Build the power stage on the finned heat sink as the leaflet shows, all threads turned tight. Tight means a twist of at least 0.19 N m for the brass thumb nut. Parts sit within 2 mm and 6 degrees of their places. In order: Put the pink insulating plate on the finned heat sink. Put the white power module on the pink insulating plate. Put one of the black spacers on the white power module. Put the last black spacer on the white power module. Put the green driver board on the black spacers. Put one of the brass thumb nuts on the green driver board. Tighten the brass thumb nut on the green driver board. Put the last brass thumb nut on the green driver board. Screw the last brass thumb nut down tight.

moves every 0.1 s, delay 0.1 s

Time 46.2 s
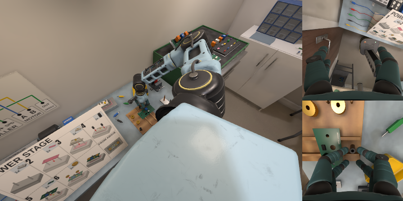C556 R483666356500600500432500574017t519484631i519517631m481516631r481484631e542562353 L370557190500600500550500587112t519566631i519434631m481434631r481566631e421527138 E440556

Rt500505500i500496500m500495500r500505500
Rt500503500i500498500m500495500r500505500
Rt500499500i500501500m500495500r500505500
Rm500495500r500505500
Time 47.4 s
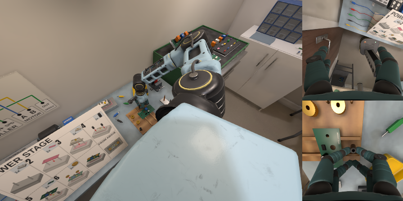C556 R483666356500600500432500574009t519489631i519514631m481505630r481494630e542562353 L370557190500600500550500587112t519566631i519434631m481434631r481566631e421527138 E440556

Rt500504498i500492497m500495498r500505498
Rt500503499i500494498m500496499r500504499
hold
Rm500496498r500504498
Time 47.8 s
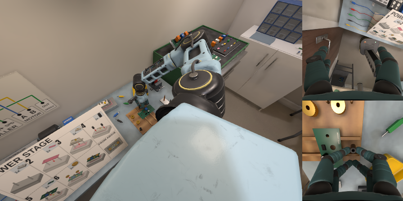C556 R483666356500600500432500574010t519489631i519514631m481506631r481493631e542562353 L370557190500600500550500587112t519566631i519434631m481434631r481566631e421527138 E440556

R501497499t500505498
R501493499
R499484500
R495475500
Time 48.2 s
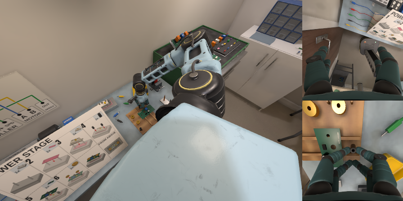C556 R483665356500600500432500574010t519489631i519514631m481506630r481493630e542562353 L370557190500600500550500587112t519566631i519434631m481434631r481566631e421526138 E440556

R485468502500501500500
R473465503500502500500
R460464505500503500500i500492497m500494497r500506497e478497506
R449465507500503500500t500505498i500491497
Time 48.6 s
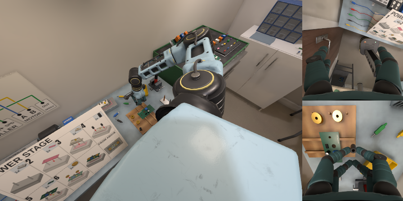C556 R477656357500600500433500574010t519489631i519514631m481506630r481493630e543560353 L370557190500600500550500587112t519566631i519434631m481434631r481566631e421527138 E440556

R442467508500504500500
R439471508500504500500
R437478508500504500500
R437486507500504501500
